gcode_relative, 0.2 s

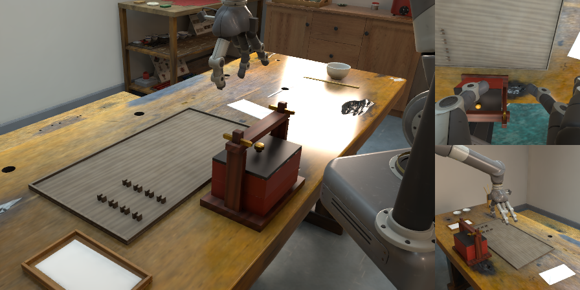R 526 228 251, 2 -3 -100, 62 -78 3, 75, tips 0 -50 175, 30 125 157, 0 48 177, -30 124 157. Base. Camera -400 562 567, 84 -27 -47, -29 -96 4

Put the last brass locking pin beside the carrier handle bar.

G91 G1 X3.4 Y2.8 Z2.0 A0.0 B0.0 C0.0 S77.5
